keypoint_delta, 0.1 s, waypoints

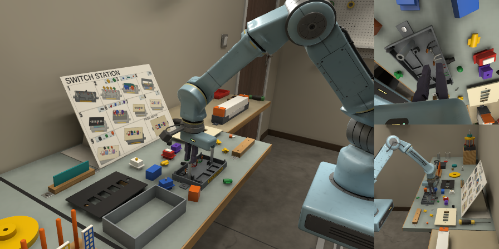R 25 380 758, -4 100 2, -76 -5 65, 12. Camera 437, 2 34 94, 100 -5 0

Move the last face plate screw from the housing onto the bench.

R497506493502500504497500497
